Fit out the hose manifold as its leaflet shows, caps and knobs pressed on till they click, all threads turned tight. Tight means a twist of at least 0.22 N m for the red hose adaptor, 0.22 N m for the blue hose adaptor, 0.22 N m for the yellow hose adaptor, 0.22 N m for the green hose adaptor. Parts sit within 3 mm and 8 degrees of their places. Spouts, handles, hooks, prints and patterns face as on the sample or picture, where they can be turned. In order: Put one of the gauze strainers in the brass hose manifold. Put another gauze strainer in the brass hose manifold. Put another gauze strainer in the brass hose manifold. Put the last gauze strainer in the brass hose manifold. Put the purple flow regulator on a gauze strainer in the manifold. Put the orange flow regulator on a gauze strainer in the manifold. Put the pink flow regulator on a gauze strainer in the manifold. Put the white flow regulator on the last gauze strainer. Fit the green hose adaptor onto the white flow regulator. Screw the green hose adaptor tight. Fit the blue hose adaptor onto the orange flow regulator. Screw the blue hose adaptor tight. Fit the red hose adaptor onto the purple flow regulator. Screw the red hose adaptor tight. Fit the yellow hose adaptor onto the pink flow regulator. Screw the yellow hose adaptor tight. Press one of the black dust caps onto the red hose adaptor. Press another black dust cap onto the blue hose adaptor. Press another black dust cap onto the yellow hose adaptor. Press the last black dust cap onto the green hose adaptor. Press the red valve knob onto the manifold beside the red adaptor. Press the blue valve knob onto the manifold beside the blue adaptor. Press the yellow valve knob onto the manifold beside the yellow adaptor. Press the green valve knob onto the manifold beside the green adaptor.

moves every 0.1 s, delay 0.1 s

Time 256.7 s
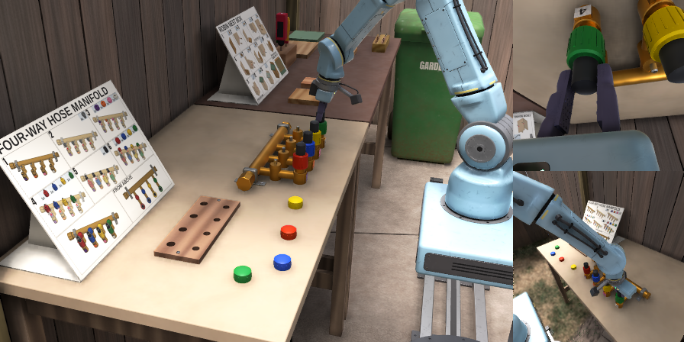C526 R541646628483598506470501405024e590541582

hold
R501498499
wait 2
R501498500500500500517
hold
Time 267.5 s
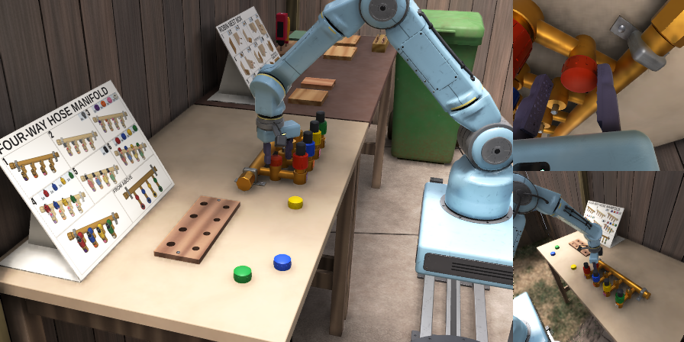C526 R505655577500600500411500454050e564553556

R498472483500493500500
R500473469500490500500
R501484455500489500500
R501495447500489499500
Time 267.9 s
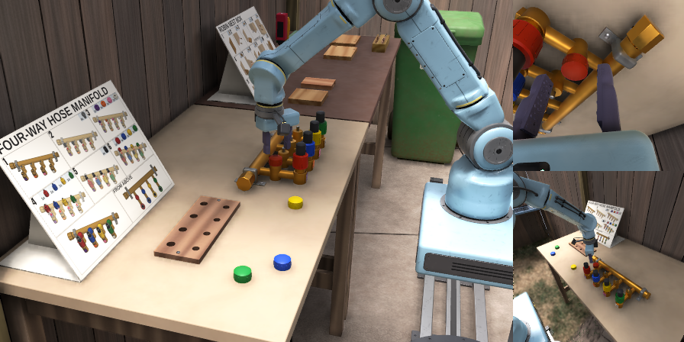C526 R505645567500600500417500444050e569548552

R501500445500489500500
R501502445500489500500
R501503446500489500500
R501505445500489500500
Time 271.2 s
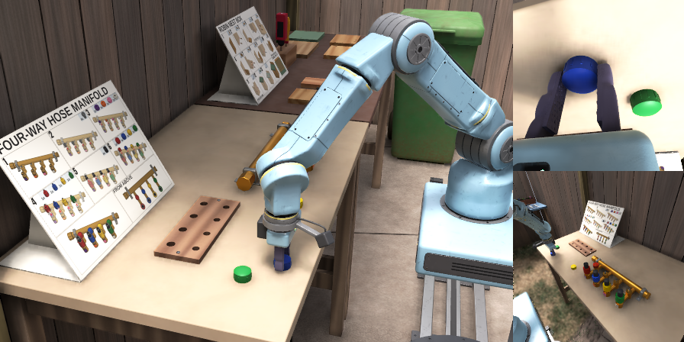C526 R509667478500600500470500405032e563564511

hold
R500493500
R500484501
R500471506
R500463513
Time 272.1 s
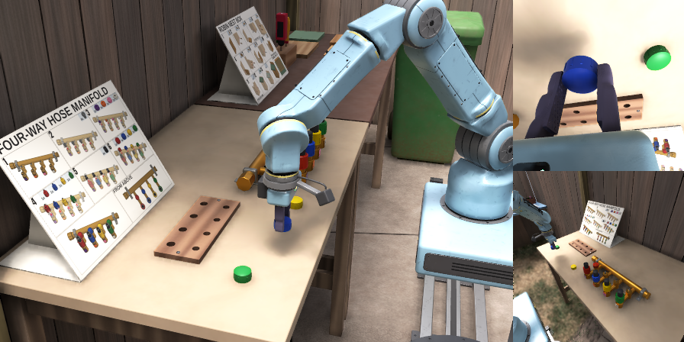C526 R509648489500600500470500405032e570553520

R503490551
R503492553
R502495552
R502497553
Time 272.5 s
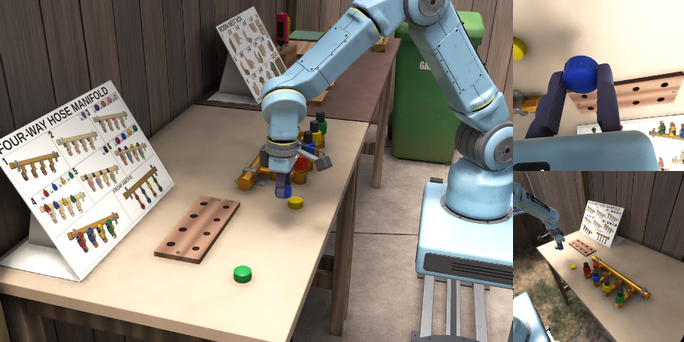C526 R510643509500600499470500405032e574546532

R503498554
R503498553
R503498552501500500500
R502498553
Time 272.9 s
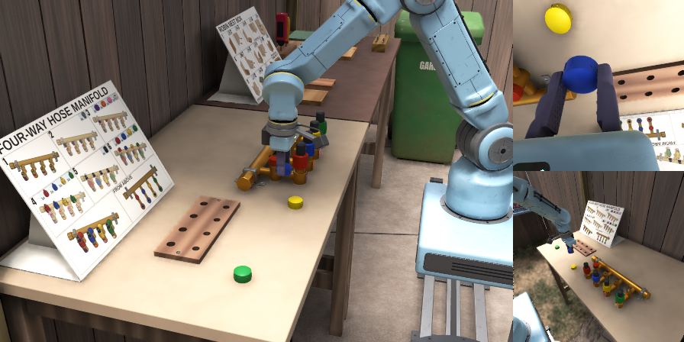C526 R511642535500600499470499405032e577543543

R503499553
R503499553
R503499553
R502500553
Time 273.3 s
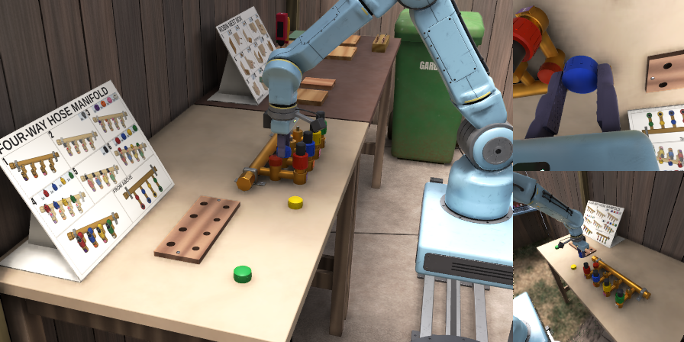C526 R512641558500600500470500405032e578542553

R502503553
R503506552
R503511549
R502515542
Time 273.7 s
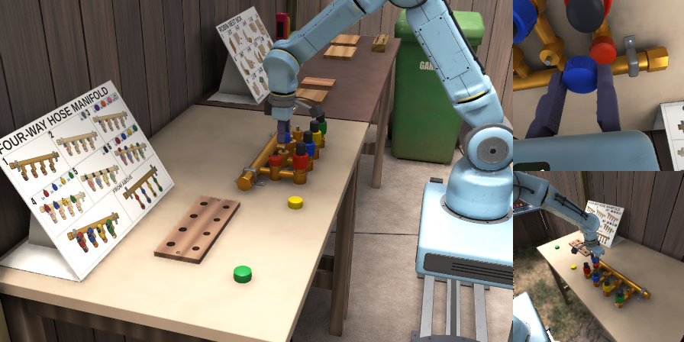C526 R513642581500600500470500405032e576544563

R502517527
R501514512
R500508503
hold
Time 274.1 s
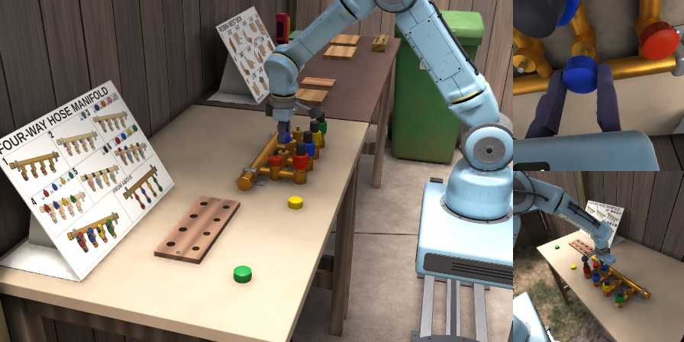C526 R514648593500600499470499405032e573548570

hold
hold
R500505500
R501510500
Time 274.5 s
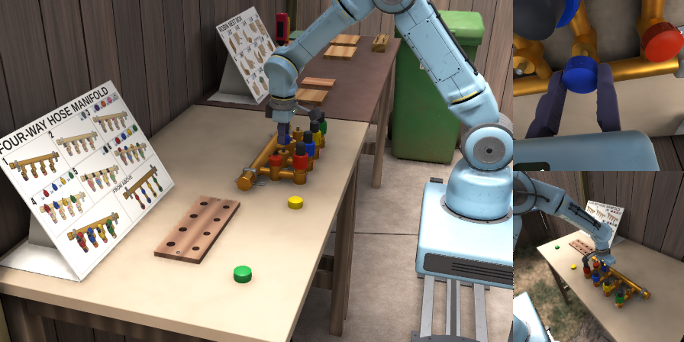C526 R514649594500600500470500405032e572548570

R501513500
R500512500
R500511500
R500511500
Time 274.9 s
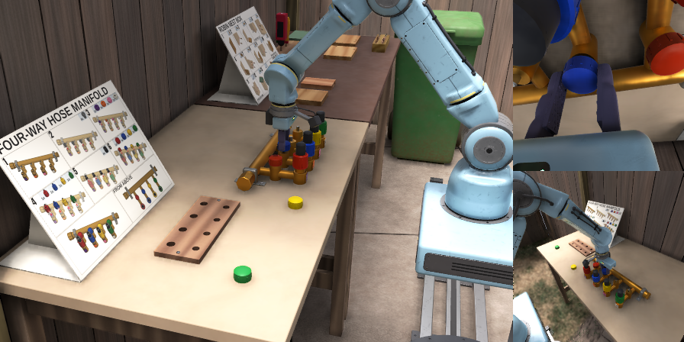C526 R514655594500600500470500405032e570550571

R500509500
R500511500
R500514500
R500516500
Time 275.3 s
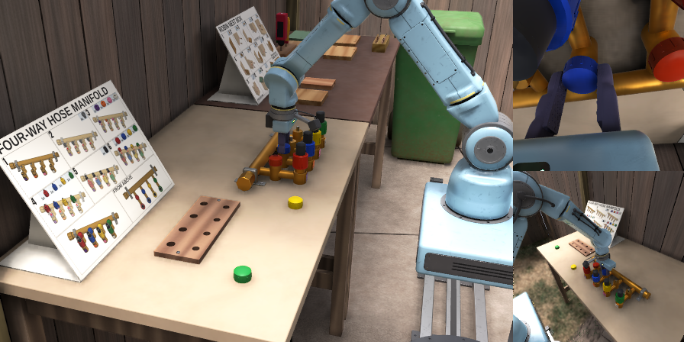C526 R514656594500600501470501405032e569551571

hold
hold
R501511499
R500507499
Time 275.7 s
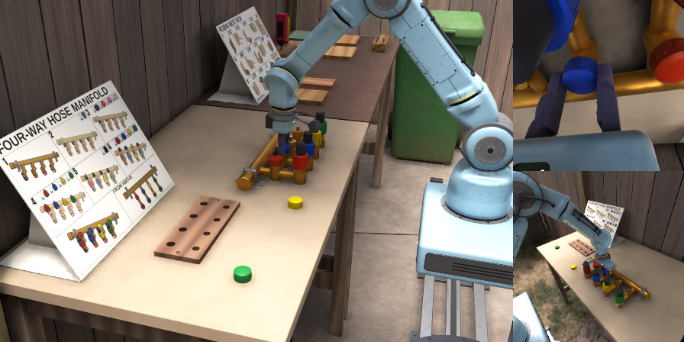C526 R514656594499600501470501405032e569551571

R500503499
R500499499
hold
R500498499
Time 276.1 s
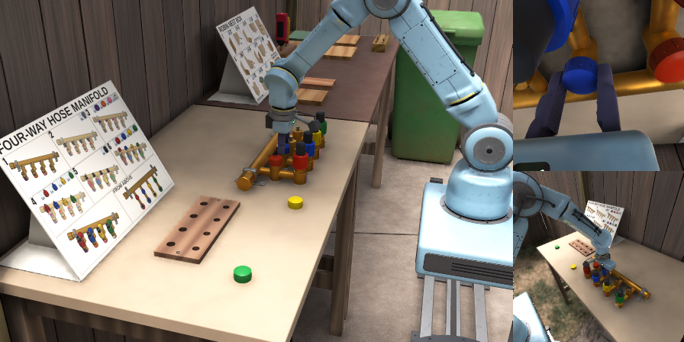C526 R514656594500600501470501405032e569551571

hold
hold
R500498499499500500518
hold
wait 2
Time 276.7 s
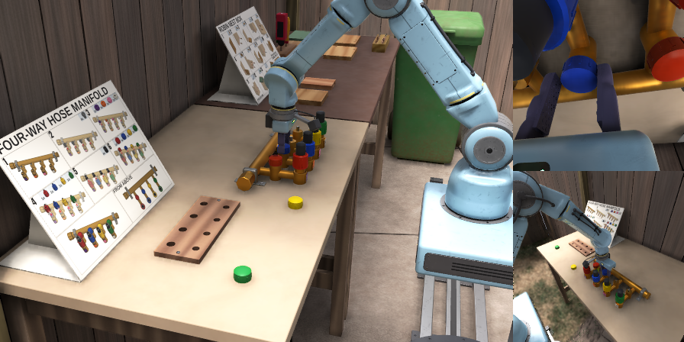C526 R514656594500600500470500405046e569550571

hold
hold
R500497499
R499492498
R499481495
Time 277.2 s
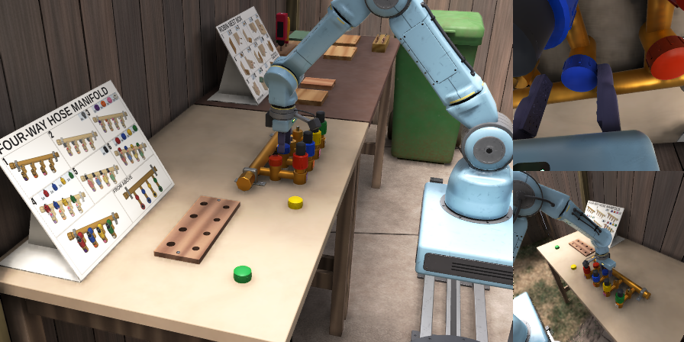C526 R514655593500600500470500405050e569550571

R500467491
R501463481
R502470467
R503481455
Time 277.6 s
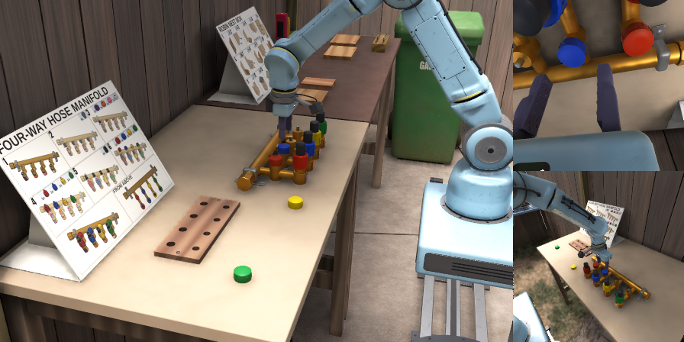C526 R514642587500600500470500405050e576545567

R504489450
R504494448
R504496448
R503498448
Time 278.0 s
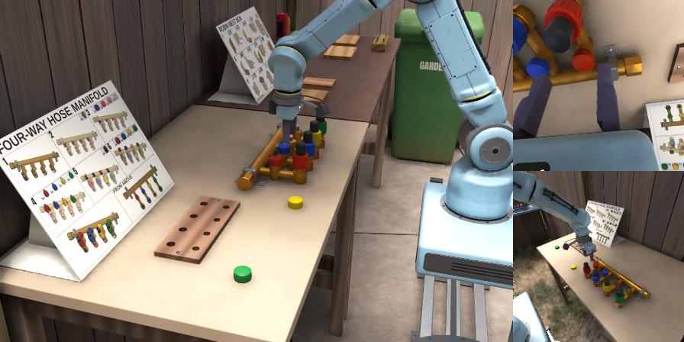C526 R516637565500600500470500405050e581540557

R503503448
R503513452
R504526459
R503536470
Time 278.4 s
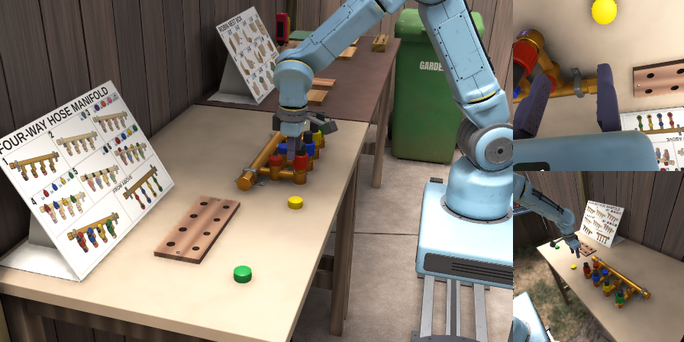C526 R518641544500600500470500405050e582540548

R501541481
R500537491
R501526497
R501514499
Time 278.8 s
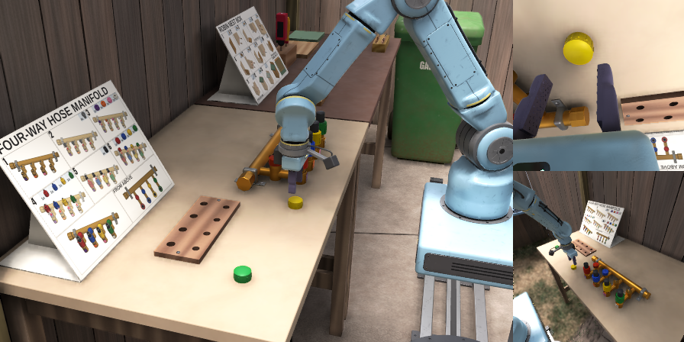C526 R518655537500600500470501405050e573545543

hold
hold
hold
hold
R500504501
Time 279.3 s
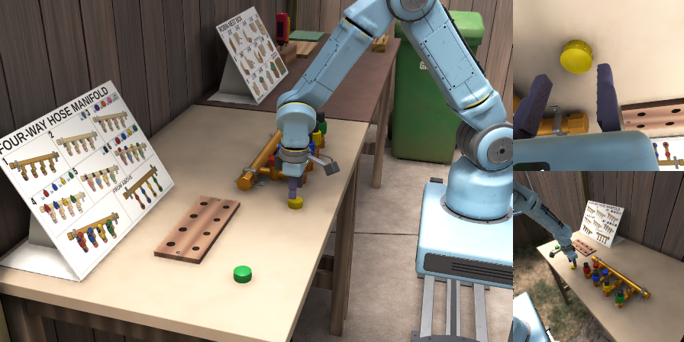C526 R518659537500600500470500405050e571547543

R501508502
R501513503
R501515503
R500513502
